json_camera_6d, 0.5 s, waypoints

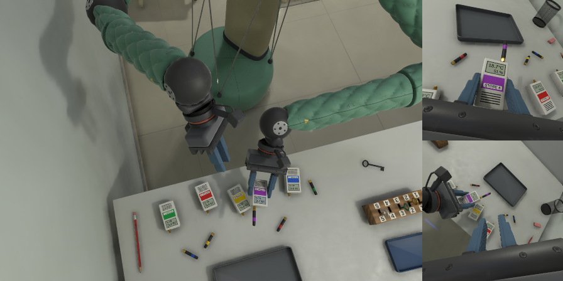R 25 48 657, 33 76 57, -36 65 -67, 22. L 140 149 843, -16 93 33, -99 -14 -7, 44. Camera 923, 0 -32 -95
{"right": {"position": [0.025, 0.048, 0.657], "rotation": [0.876, -0.017, -0.482, -0.356, 0.652, -0.669], "gripper": 0.022}, "left": {"position": [0.140, 0.149, 0.843], "rotation": [0.017, 0.336, -0.942, -0.988, -0.141, -0.068], "gripper": 0.044}}

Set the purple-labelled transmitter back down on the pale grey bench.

{"right": {"position": [0.025, 0.048, 0.658], "rotation": [0.876, -0.017, -0.483, -0.356, 0.652, -0.669], "gripper": 0.022}, "left": {"position": [0.156, 0.126, 0.895], "rotation": [0.119, 0.488, -0.865, -0.988, 0.144, -0.055], "gripper": 0.034}}
